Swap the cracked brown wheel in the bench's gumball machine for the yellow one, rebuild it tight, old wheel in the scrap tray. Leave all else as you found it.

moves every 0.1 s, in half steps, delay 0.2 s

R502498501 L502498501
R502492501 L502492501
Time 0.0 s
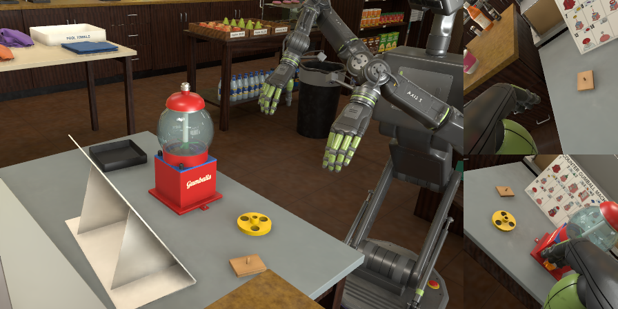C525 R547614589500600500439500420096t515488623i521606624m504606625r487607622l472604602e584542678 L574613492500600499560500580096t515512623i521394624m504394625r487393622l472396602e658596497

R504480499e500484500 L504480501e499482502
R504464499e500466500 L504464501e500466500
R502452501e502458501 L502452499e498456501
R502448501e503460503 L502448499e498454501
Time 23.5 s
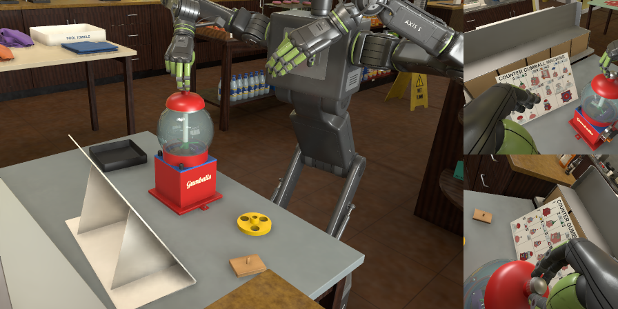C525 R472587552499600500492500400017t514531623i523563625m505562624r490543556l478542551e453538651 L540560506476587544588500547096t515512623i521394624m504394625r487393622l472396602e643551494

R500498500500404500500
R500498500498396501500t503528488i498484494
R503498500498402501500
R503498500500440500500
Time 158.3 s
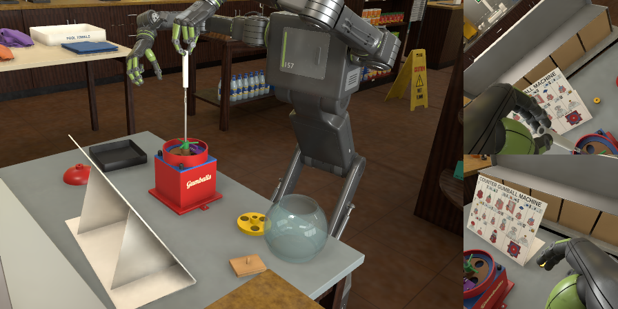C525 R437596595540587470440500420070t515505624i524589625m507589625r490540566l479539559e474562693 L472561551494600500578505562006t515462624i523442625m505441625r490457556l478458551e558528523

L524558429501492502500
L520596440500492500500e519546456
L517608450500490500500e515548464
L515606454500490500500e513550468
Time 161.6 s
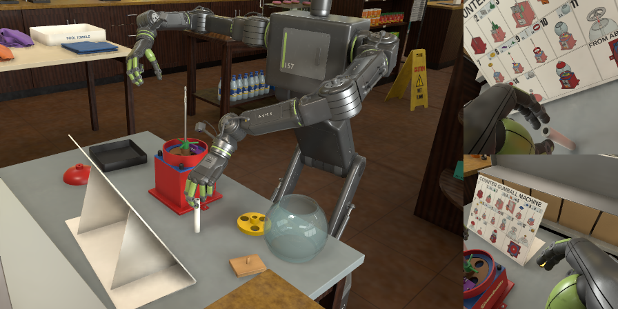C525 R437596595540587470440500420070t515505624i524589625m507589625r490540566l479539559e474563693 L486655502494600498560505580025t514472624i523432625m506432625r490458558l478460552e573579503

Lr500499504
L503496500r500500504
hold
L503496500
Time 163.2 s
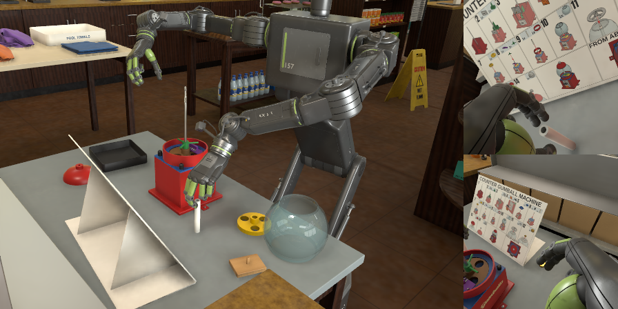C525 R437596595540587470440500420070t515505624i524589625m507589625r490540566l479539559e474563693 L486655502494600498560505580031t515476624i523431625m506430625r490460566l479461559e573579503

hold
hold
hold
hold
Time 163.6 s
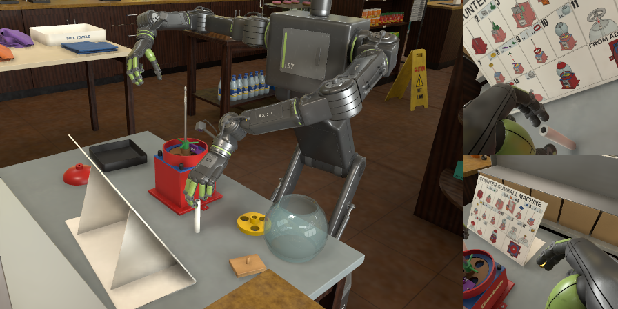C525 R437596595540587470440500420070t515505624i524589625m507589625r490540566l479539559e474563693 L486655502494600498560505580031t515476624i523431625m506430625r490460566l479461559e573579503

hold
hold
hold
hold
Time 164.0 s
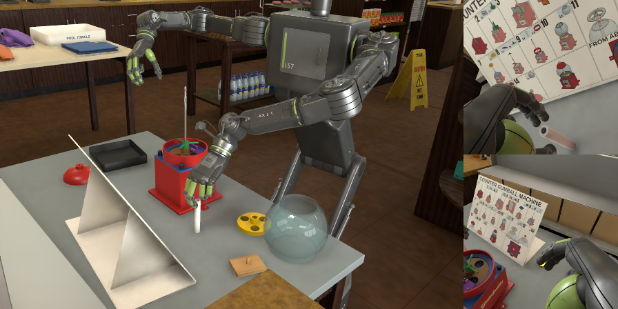C525 R437596595540587470440500420070t515505624i524589625m507589625r490540566l479539559e474563693 L486655502494600498560505580031t515476624i523431625m506430625r490460566l479461559e573579503

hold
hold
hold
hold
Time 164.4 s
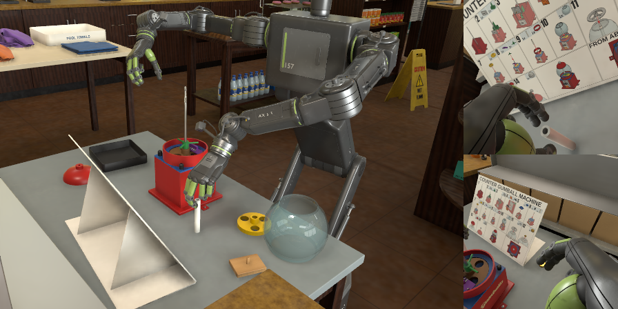C525 R437596595540587470440500420070t515505624i524589625m507589625r490540566l479539559e474563693 L486655502494600498560505580031t515476624i523431625m506430625r490460566l479461559e573579503

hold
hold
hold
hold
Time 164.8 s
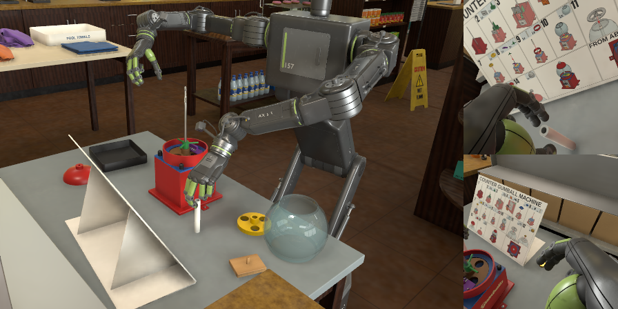C525 R437596595540587470440500420070t515505624i524589625m507589625r490540566l479539559e474563693 L486655502494600498560505580031t515476624i523431625m506430625r490460566l479461559e573579503

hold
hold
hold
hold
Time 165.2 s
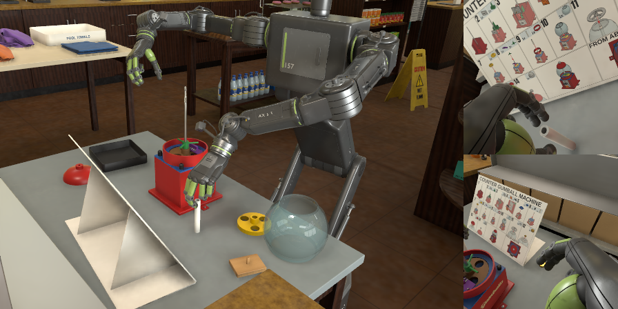C525 R437596595540587470440500420070t515505624i524589625m507589625r490540566l479539559e474563693 L486655502494600498560505580031t515476624i523431625m506430625r490460566l479461559e573579503

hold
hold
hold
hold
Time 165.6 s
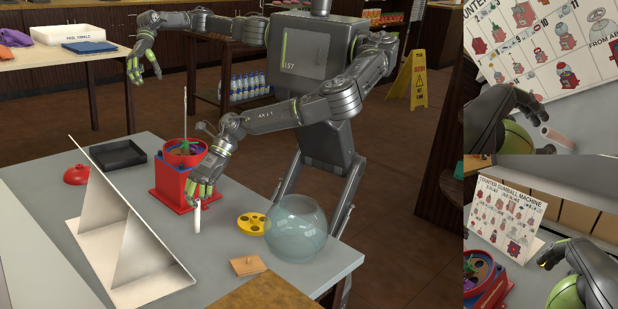C525 R437596595540587470440500420070t515505624i524589625m507589625r490540566l479539559e474563693 L486655502494600498560505580031t515476624i523431625m506430625r490460566l479461559e573579503

Rt500498500i499502501m499494499
Rt500493501i496508501m498475490
Rt500487500i493513500m499461472
Rt500486499i493513498m500463458
Rt500490498i495508498m503479465
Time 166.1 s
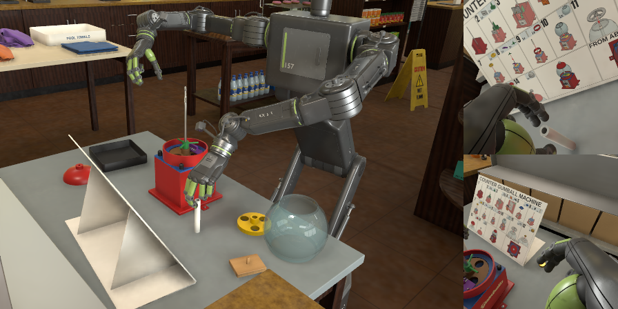C525 R437596595540587470440500420070t515502625i523593626m506581623r490540566l479539559e474563693 L486655502494600498560505580031t515476624i523431625m506430625r490460566l479461559e573579503

Rm501493478
hold
Rm500500495
R505498496t500505502i500494502 L503492500
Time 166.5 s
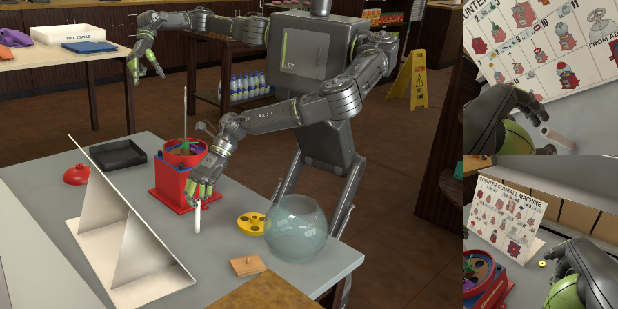C525 R437596595540587470440500420072t515488623i516606624m506544580r490540566l479539559e474563693 L486655502494600498560505580031t515476624i523431625m506430625r490460566l479461559e573579503

R517506482497504500500t500512502i500488502 L506466501501500502500
R531516464496508498500t500511501 L516438501
R548528447496510495500t500512500i500488500 L542422503505500506500e546454465
R557536432495514494500t500509499i500490499 L572422509510500510500e578454454
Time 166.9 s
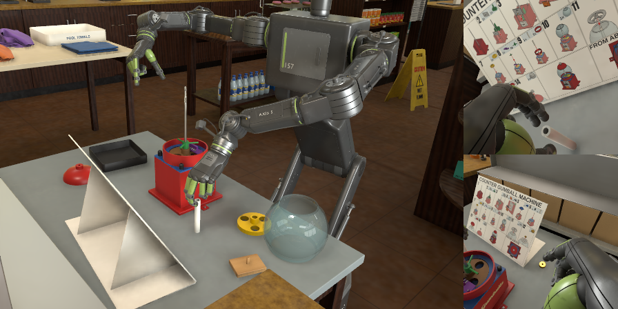C525 R438597593540586469439500421065t515493624i515600626m506544575r490540566l479539559e474563693 L486652503494600498560505580031t515476624i523431625m506430625r490460566l479461559e574577502

R564540425492516493500t500511500i500490500 L592422509514500515500e604458452
R565542424492516493500t500513500i500488500 L600422510516500515500
R564542425495514494500t500513500i500488500 L600422510516502515500
R560546430495514494500t500511500i500490500 L598424511516502515500
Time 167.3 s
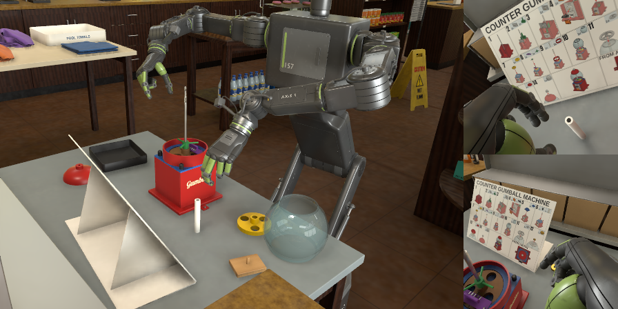C525 R449605579540584462431500427044t515506624i516585625m506544575r490540566l479539559e470561689 L499636504486599504559505580031t515476624i523431625m506430625r490460566l479461559e590568493

R551550442496510495500t501511498i501488498m500500498r500500499l500500499 L600424513516500515500e628470491
R542552453t500501500i500498500m500500499r499500500l501500500 L602424513515500514500e629468506
R532550466t500504499i500493499r500500499 L601424512516502515500e637472520
R525542476t501521495i502479494m500500498r500501498l500500498 L600426513515502516500
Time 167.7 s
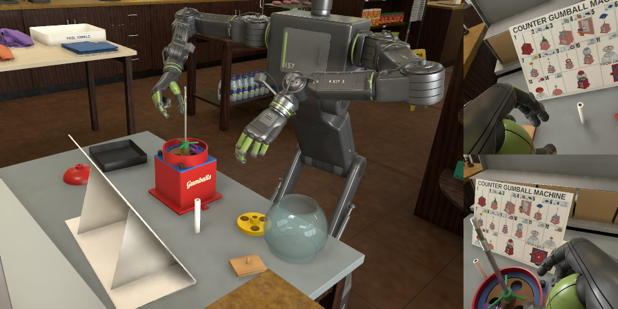C525 R462616563539580455425500434022t515521624i516572625m506544574r490540566l479539559e461562678 L520619507475595515559503580031t515476624i523431625m506430625r490460566l479461559e617561489

R513522488t500499500i499503500m500500501r500500501l500500501 L593428510514502515500
R505506496r500500501l500500501 L586438511514502512500
Rt499487503 L562454509510500510500
L536470505506500505500
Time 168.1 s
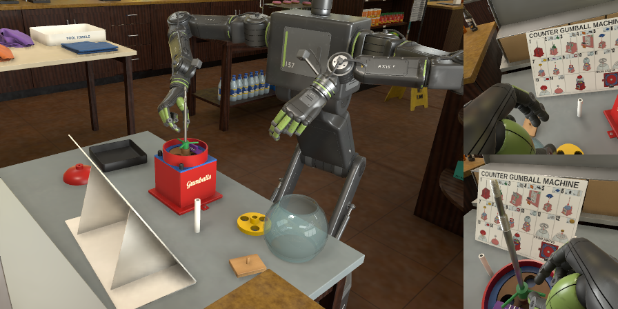C525 R467625557539580455424500435002t516534622i517558622m506544573r490540565l479539558e456565669 L540603510464590525560502580031t515476624i523431625m506430625r490460566l479461559e647557496

L517486502504502502500
hold
L500500500
hold
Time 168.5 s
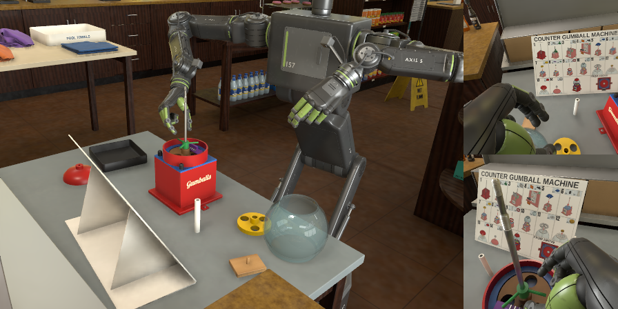C525 R467625557539580454424500435023t515521624i515573625m506544574r490540566l479539560e456565669 L549596511460587530560500580031t515476624i523431625m506430625r490460566l479461559e660557503

hold
hold
hold
R498498501
L500500500
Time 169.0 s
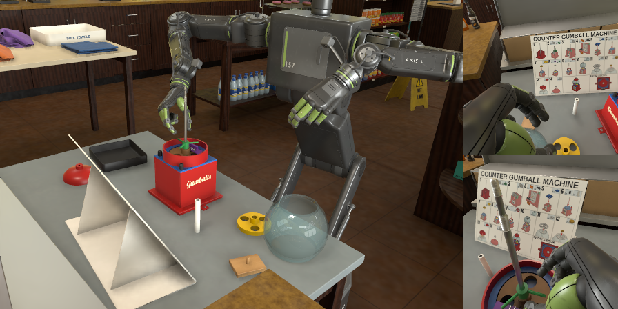C525 R467625557539580454424500435023t515521625i515573625m506544574r490540566l479539560e456565669 L549596511460586530560500580031t515476624i523431625m506430625r490460566l479461559e660557503

R501498502
hold
hold
R508520487500498500500
R515542474500494500500
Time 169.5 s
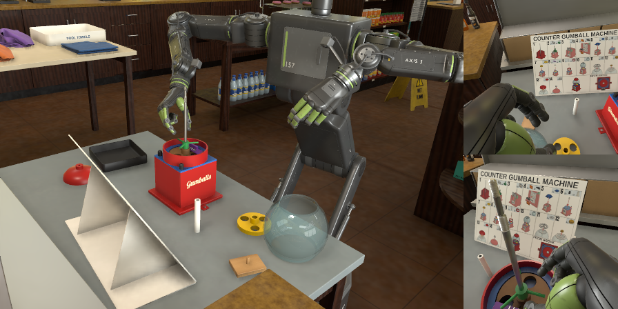C525 R466625557539580454424500435023t515521625i515573625m506544574r490540566l479539560e456565669 L549596511460586530560500580031t515476624i523431625m506430625r490460566l479461559e660557503

R520546470
R519538476500498500500
R513522488
hold
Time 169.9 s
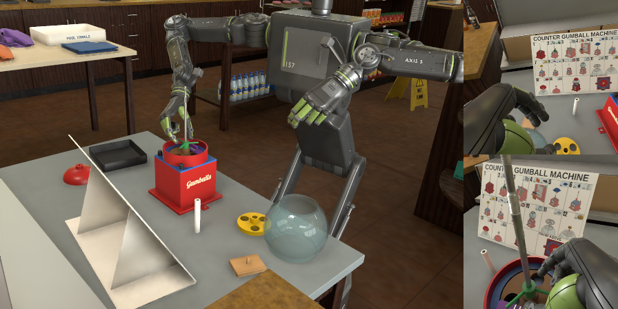C525 R469631554540580455426500433023t515521625i515573625m506544574r490540566l479539560e453568662 L549596511460586530560500580031t515476624i523431625m506430625r490460566l479461559e660557503

hold
L502498503
Rt500498500
Rt500507500i500494500
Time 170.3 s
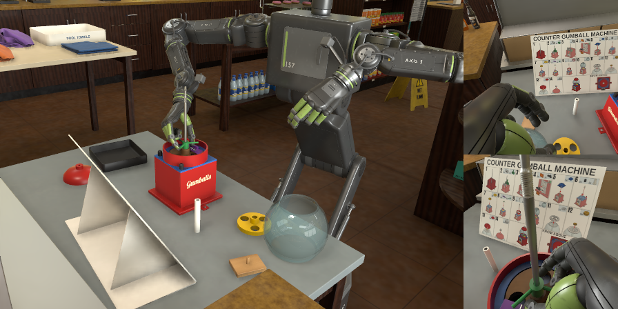C525 R471635551540580455426500433021t515522624i515573625m506544574r490540566l479539560e453570660 L549596511460586530560500580031t515476624i523431625m506430625r490460566l479461559e660557503

Rt499512500i500489500
Ri500489500
Rt500504500i501490500
Rt500499500i500498500
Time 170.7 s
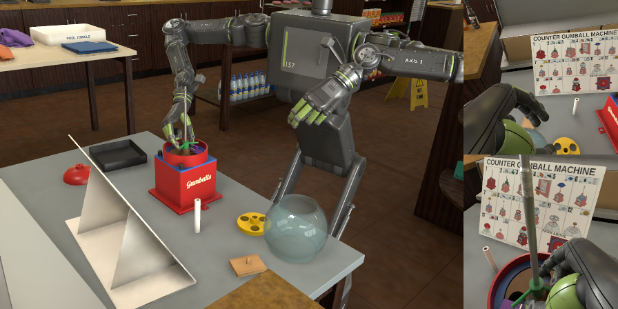C525 R471635551540580455426500433014t515527625i515568625m506544574r490540566l479539560e453570660 L549596511460586530560500580031t515476624i523431625m506430625r490460566l479461559e660557503

Rt501505499i501496499m500500499r500500499l500500499
Rt501511496i501493497m500500497r500500497l500500497
Rt502515495i502490496l501500497
Rt501513496m500500497r500500497
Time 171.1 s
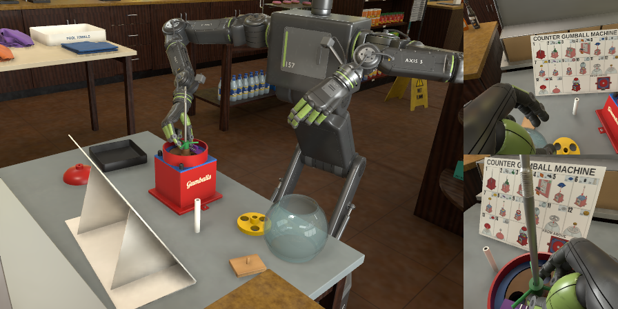C525 R471635551540580455426500433008t515530625i515563626m506544574r490540566l479539560e453570660 L549596511460586530560500580031t515476624i523431625m506430625r490460566l479461559e660557503

Ri502489497m500500497r500500497l501501498
Ri501489497m500500497l500500498
Rt501511497i501491497m500500497r500500497l500500498
Rt500507499i500495499m500500497r500500497l500500498
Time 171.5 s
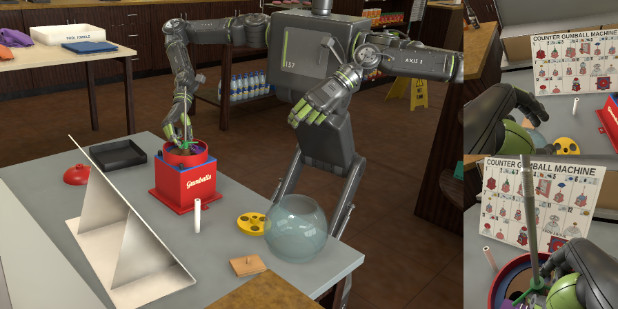C525 R471635551540580455426500433006t515533624i516562625m506544571r490540562l479540556e453570660 L549596511460586530560500580031t515476624i523431625m506430625r490460566l479461559e660557503

Rt500505499i500496499m500500497l500501498
Rm500500497r500501499
Rm500500499
R501494502r500502500
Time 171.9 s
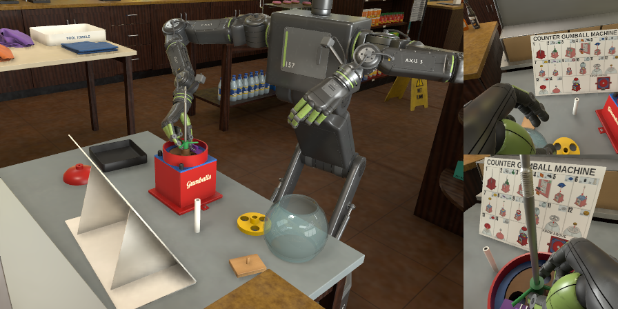C525 R471635551540580455426500433006t515532624i516563625m506544567r490540559l479540554e453570660 L549596511460586530560500580031t515476624i523431625m506430625r490460566l479461559e660557503

R501490502
R501486502
R500472500
R500452500
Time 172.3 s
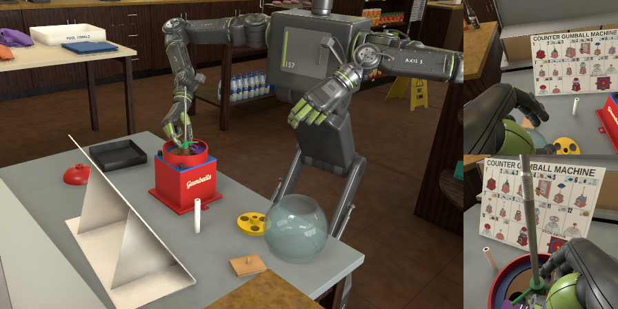C525 R471634551540580455426500433007t515532624i515563625m506544566r490541559l479541553e453570660 L549596511460586530560500580031t515476624i523431625m506430625r490460566l479461559e660557503

R500432500
R500420500t501508498i501494499
R499416498t501509497i501493498m500500499r499500499l500501499
R499414498t501511497i501492498m500501498r499501498
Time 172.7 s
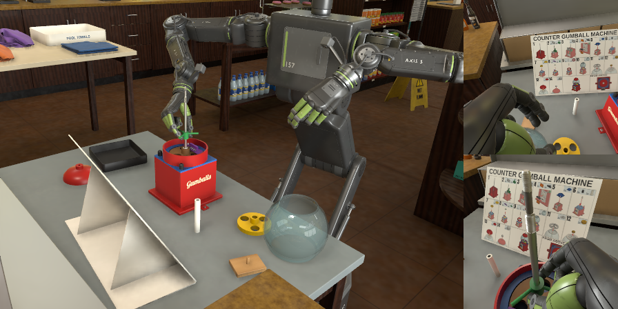C525 R471625551540580456426500433007t515532624i515562625m506544566r490542559l479541553e453567662 L549596511460586530560500580031t515476624i523431625m506430625r490460566l479461559e660557503

R500414500497500500500t501512496i501491497l500501498
R500414500t501514496i501491497r500501498
R499414498t501515496i501490497m500500499e501476502 Le501500502
R499414498t501514496
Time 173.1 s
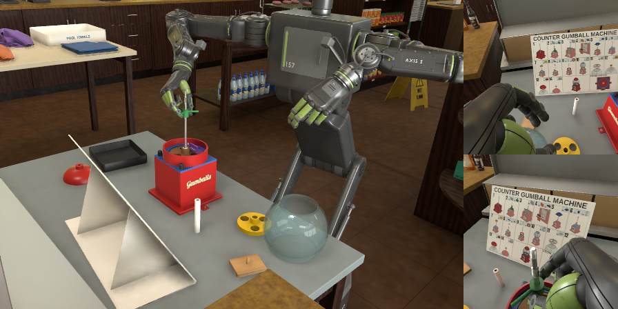C525 R471609551540580456426500433007t515531624i515561625m507545564r490542558l478541552e454562665 L549596511460586530560500580031t515476624i523431625m506430625r490460566l479461559e660557503

R496414498
R492414499
R464438502
R428476507500498500500
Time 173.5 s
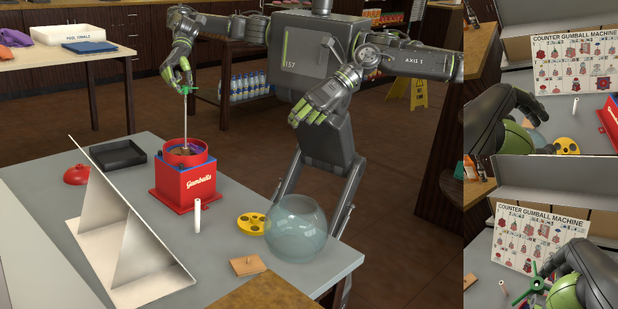C525 R471589551541580455426500432006t515532624i515561625m507545563r490543556l478542551e454558666 L549596511460586530560500580031t515476624i523431625m506430625r490460566l479461559e660557503

R422528509500494500500
R443576508498494501500
R460604507498494501500
R466610508500494500500
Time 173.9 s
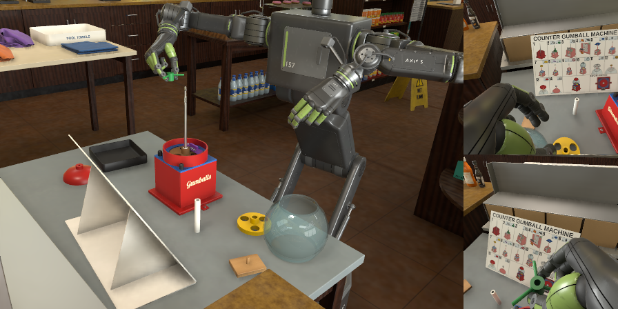C525 R459583552542580457428500431006t515532624i515562625m507545563r490543556l478542551e455558667 L549596511460586530560500580031t515476624i523431625m506430625r490460566l479461559e660557503

R460608507501496502500
R455604506500496503500
R449604508500496503500e488514477
R447604510501496502500
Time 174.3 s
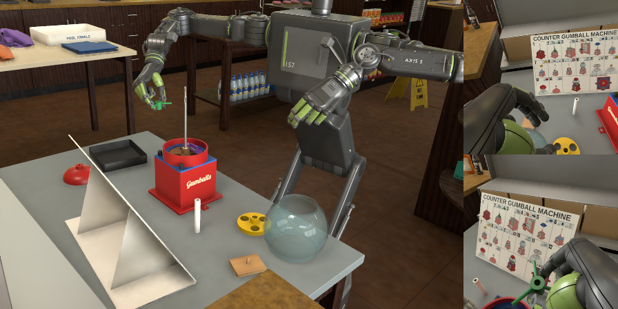C525 R450607553544580459431500427006t515532624i515562625m507545563r490543556l478542551e455562668 L549596511460586530560500580031t515476624i523431625m506430625r490460566l479461559e660557503

R444600509501494502500
R444602509501494502500
R444602509501494504500
R444602509501494504500
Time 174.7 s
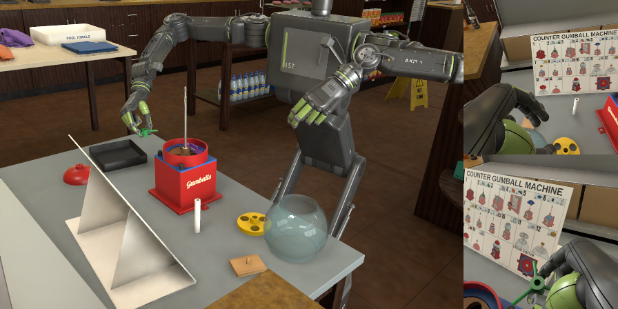C525 R439630554546580461435501424006t515533624i515562625m507545563r490543556l478542551e453566661 L549596511460586530560500580031t515476624i523431625m506430625r490460566l479461559e660557503

R446600508501494502500
R449598506501494502500
R461592504e520586447
R478582504501498504500e524576455 L503498500
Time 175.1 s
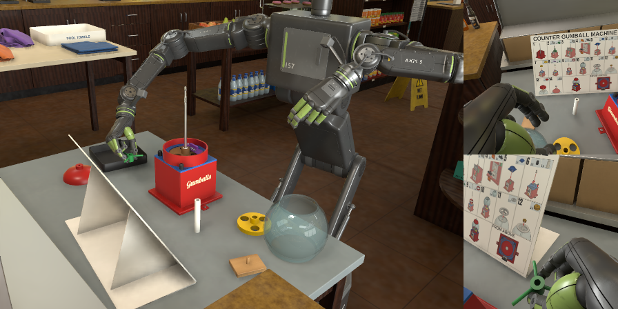C525 R427653555548579463438500421006t515533624i515562625m507545563r490543556l478542551e452581651 L549596511460586530560500580031t515476624i523431625m506430625r490460566l479461559e660557503

R491566504e522558463
R497546502e517542470
R500532503
R500522500t501509498i501493498
